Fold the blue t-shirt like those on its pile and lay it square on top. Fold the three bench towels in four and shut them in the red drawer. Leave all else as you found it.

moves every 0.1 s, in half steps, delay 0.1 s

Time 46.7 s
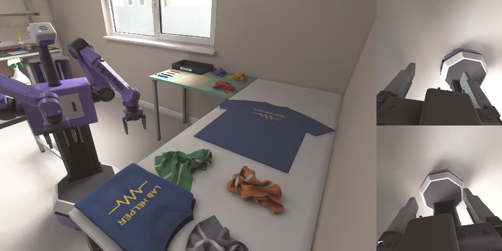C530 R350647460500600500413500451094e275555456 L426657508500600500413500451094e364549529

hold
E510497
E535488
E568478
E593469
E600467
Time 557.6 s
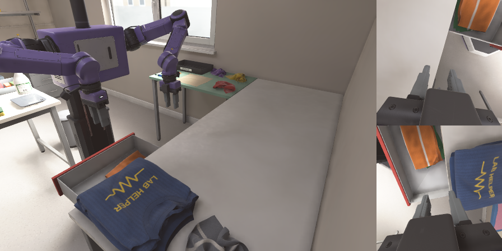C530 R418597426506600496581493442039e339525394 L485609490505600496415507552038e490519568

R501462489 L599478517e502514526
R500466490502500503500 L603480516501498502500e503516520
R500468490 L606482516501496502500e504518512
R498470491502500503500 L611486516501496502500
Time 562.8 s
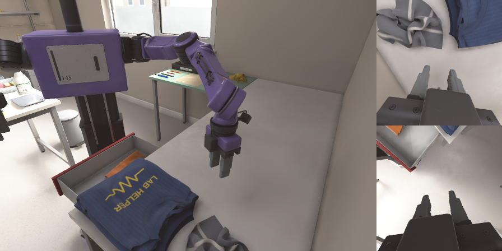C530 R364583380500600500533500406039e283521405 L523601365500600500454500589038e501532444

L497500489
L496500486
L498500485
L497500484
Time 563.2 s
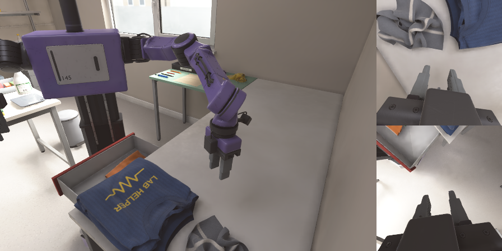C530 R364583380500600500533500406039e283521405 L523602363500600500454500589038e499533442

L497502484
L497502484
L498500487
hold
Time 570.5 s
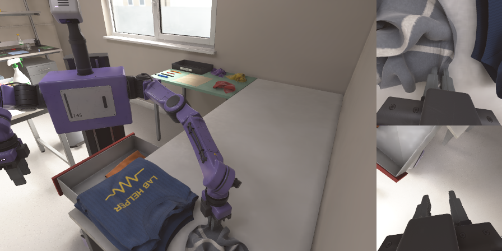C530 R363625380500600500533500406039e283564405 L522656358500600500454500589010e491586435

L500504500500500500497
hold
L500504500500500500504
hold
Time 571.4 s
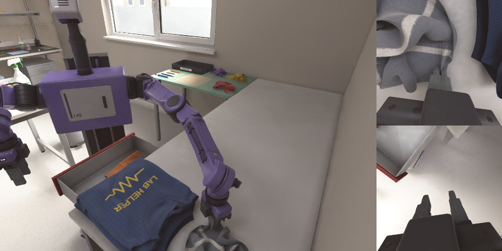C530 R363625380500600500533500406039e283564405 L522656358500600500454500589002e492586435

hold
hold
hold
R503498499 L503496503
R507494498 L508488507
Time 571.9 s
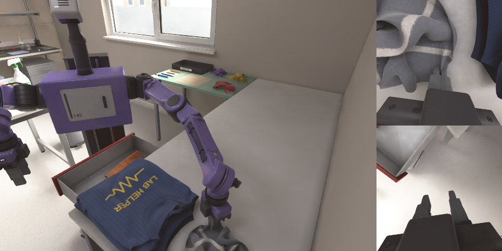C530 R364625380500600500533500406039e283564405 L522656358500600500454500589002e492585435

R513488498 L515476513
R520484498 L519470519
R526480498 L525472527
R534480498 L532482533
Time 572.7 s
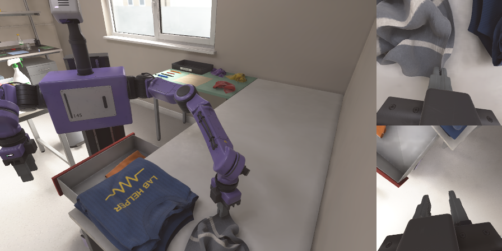C530 R373620379500600500533500406039e292557400 L531650368500600500454500589002e502578444

R515494500 L510498516
R506498500
hold
L500500500
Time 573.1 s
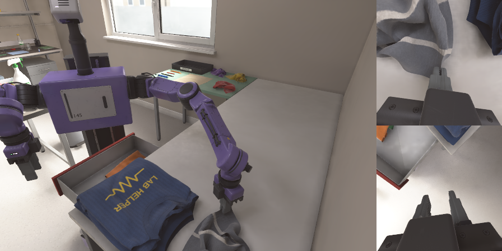C530 R375619379500600500533500406039e294556400 L533650370500600500454500589002e503578446

hold
B500500501
B500500509
B500500524
R502500501 L503500503 B500500542
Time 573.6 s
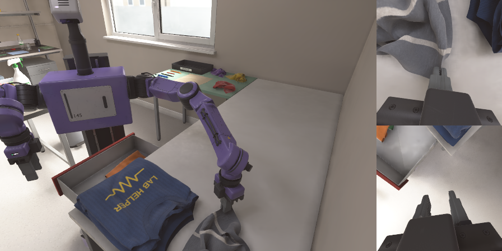C530 R378619379501600500536500407039e296556397 L535650373500600501452500588002e504578449

L505500504499498502500 B500500556
R506498502 L505500504 B500500566
L503500503 B501500570
B501500570
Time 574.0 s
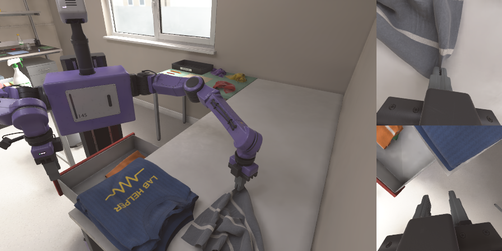C530 R399619380500600500552500415039e315556383 L555650403500600500437500577002e510578472

R500500500 B501500564
B501500555
L498498499 B501500540
B501500524
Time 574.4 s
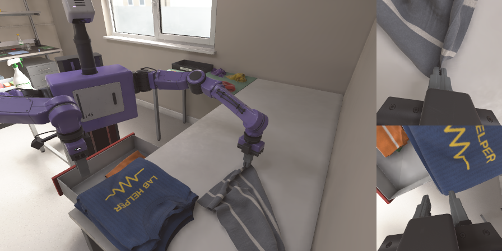C530 R417619384500600500565500424039e333556374 L567650432499600500425500566002e512578493

R496500499 L498498496
R494500498 L497498495
L498500496501500498500
L498500499
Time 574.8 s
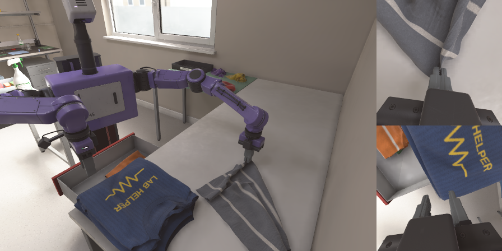C530 R418619384500600500566500425039e335556373 L567650434500600500424500565002e512578494

hold
hold
hold
hold
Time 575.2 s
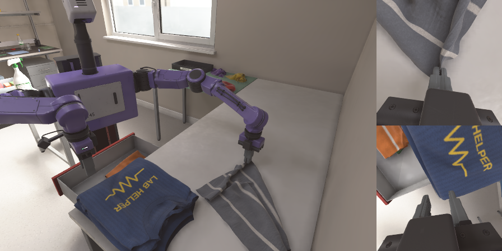C530 R418619384500600500566500425039e335556373 L567650434500600500424500565002e512578494

L498500509
L495500519500498500500
L489498532500496500500
L482498545
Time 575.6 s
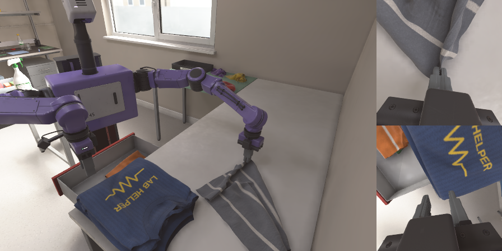C530 R418619384500600500566500425039e335556373 L567650436500600500424500564002e513576498

L476498555500494500500
L472500560499494502500
L470500563499492502500
L467500563502492501500
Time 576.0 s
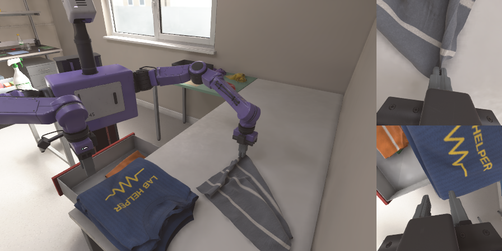C530 R418619384500600500566500425039e335556373 L562650446500600500421501562002e514571512

L462500559502490501500e498494581
L460500558502490501500
L459500557500488500500
L459498557500488500500
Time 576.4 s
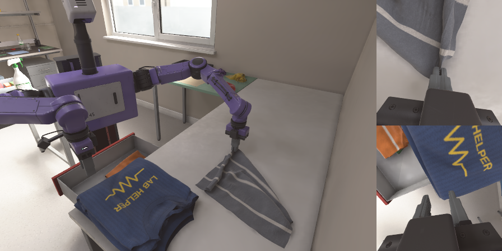C530 R418619384500600500566500425039e335556373 L555650457501600500418501557002e514570526

L456500557502486501500
L456500554500488503500
L457500550502488501500
L460500542502490501500
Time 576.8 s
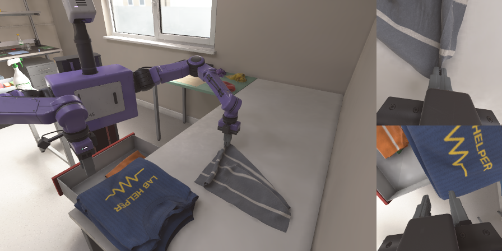C530 R418619384500600500566500425039e335556373 L547650467500600500413500550002e511572539

L468500533502492501500
L474500523
L486500511500496500500
L493500505500498500500
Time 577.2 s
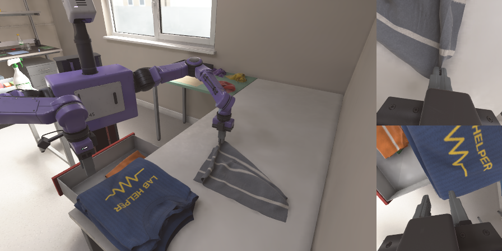C530 R418619384500600500566500425039e335556373 L543650471500600500412500547002e509575546

hold
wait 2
L500500497 B500500501
R502500501 B500500503
R504500501 L498500496 B501500505
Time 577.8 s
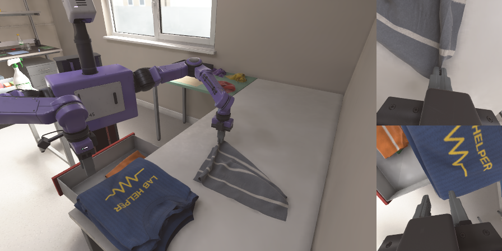C530 R418619384500600500566500425039e335556373 L542650471500600500411500546002e509575546

R506500502500498500500 L499500494500502500500 B501500508
R509500502 L498500490 B501500510
R510500503500496500500 L497500487500504500500 B501500512
R510500503 L494500482 B502500514
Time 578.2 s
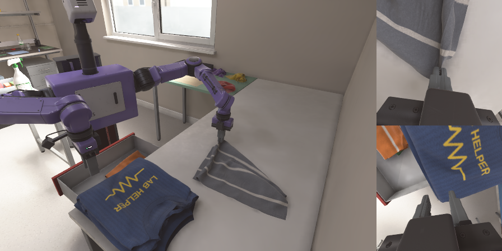C530 R422619385500600500569500427039e340556371 L543650473500600500411500545002e508574547

R507500504 L493500478500504500500 B502500516
R509500502500498500500 L493500472500506500500 B502500518
R507500504 L493498466500508500500 B502500519
R507500504500498500500 L493498463500508500500 B502500521
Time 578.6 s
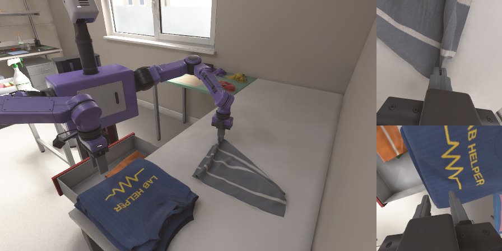C530 R429619387500600500573500432039e348555368 L543650476500600500410500544002e508572549

R506500503500498500500 L492500459500508500500e511492469 B502500522
R506500503 L490500456499508499500 B503500523
R504498501500498500500 L489500452500508500500 B503500523
R504500502 L490500449500510500500 B503500525
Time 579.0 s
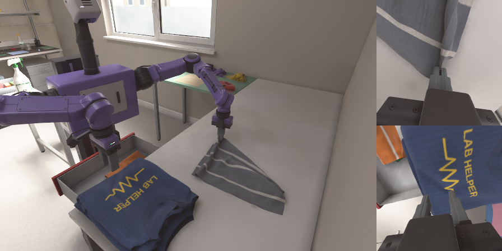C530 R437619390500600500578500437039e358555366 L543650478500600500410500543002e507570549

L489500447500510500500 B503500525
R501500501 L489498446497510500500 B503500525
L489498444498510501500 B503500525
L488498442500512500500 B503500525
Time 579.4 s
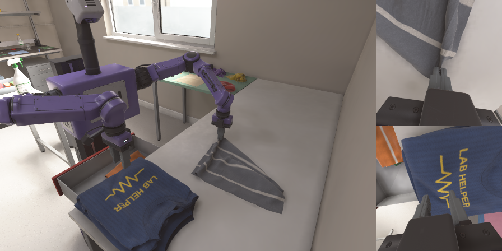C530 R445619393500600500582500443039e369555363 L543650479500600500409500542002e506567549

L488500443500512500500 B503500524
L489500443499512498500 B503500524
L490500446500510500500 B503500523
R497500500 L490500445500510500500 B502500522
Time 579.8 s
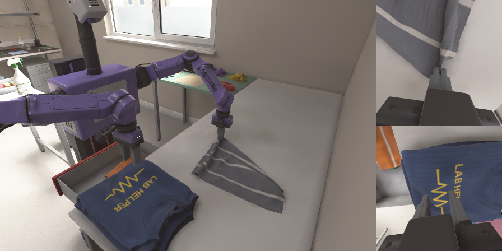C530 R454619397500600500587500450039e378555362 L543650479500600500409500542002e505566548

R496500498 L491500445500510500500 B502500520
R495500496 L489500447499510498500e509504460 B502500519
R495498496500502500500 L489498450499510498500 B502500517
R495500496 L492500453500508500500 B502500516
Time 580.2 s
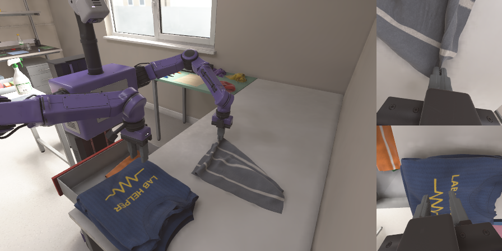C530 R458619400500600500589500454039e385555361 L543650478500600500410500543002e504566546

R493500497500502500500 L494500459498508501500 B502500513
R492500495500502500500 L494500462498506501500 B502500512
R494500494 L494500466500506500500 B501500510
R493500495500502500500 L495498471500506500500 B501500507
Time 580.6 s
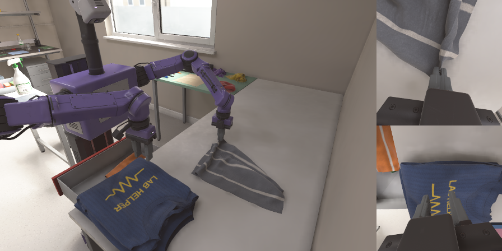C530 R461619401500600500590500456039e389555360 L543650476500600500410500544002e504566544

R493500495500502500500 L495498475500506500500 B500500504
R492500493 L497498479 B500500502
R492500493500502500500 L498500483
R493500495500502500500 L498500488500502500500
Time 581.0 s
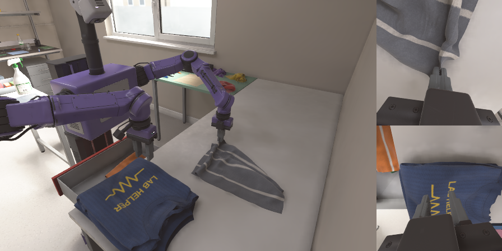C530 R461619401500600500590500457039e389556359 L543650473500600500411500545002e504566541

R495500496 L498500492
R496498497500502500500 L499500494
hold
hold
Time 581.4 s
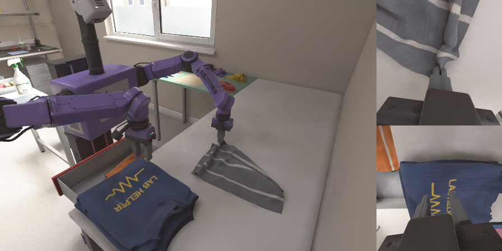C530 R460619401500600500590500456039e387556359 L542650472500600500411500546002e504566540

hold
hold
R512500505
R525500512500502500497
R544500522
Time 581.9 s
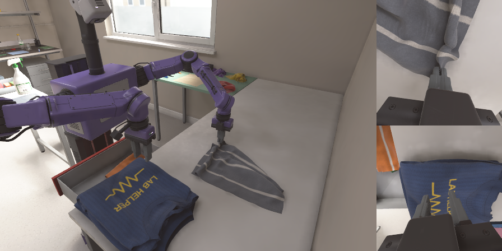C530 R461619401500600500589500455039e389555360 L542650472500600500411500546002e504566540

R557500528500504500500
R569502535
R576504538499504498495
R579506539499504498500e579500536
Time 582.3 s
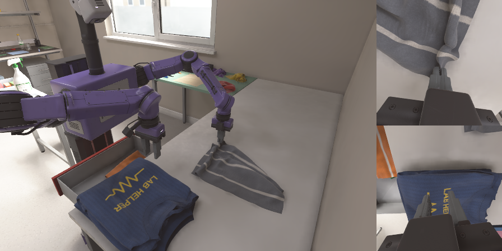C530 R471619406499600500589501453031e401552365 L542650472500600500411500546002e504566540

R576506538499506498496
R570510537
R567516534502506499495
R564528533502506499500
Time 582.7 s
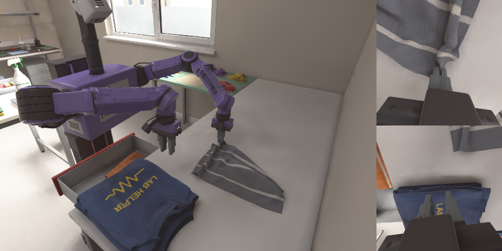C530 R485621413500600500587500451022e414553372 L542650472500600500411500546002e504566540

R560542531500506500495
R556558531499506498500
R552570528499506498497e553542530
R545576523501506497500
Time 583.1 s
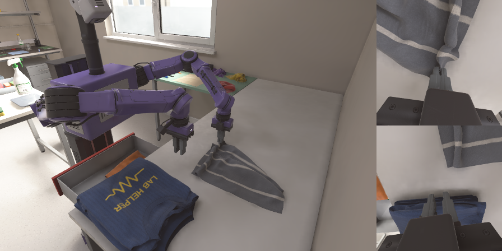C530 R496630419499600500585500447014e425557379 L542650472500600500411500546002e504566540

R538572520
R528560514501504497500
R519546510
R510526506499502498500
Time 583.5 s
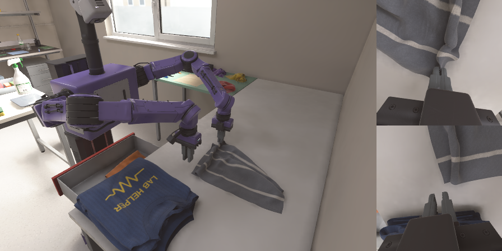C530 R502641422500600500584500445014e431564383 L542650472500600500411500546002e504566540

R504510503500500500497
R500502500500500500497
hold
hold
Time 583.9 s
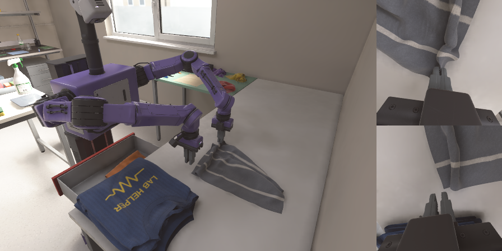C530 R503643423500600500584500445011e432565384 L542650472500600500411500546002e504566540

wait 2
R500504500500500500505
R499510503500498500514
R498520505500494500500
R496528509500492500512
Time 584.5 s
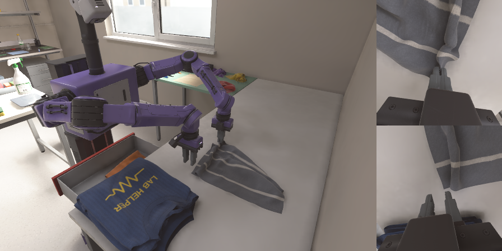C530 R503644423500600500584500446025e432566384 L542650472500600500411500546002e504566540

R496534509500490500500e506524499
R495536512500490500503
R498536508500492500500
R498534505500494500500
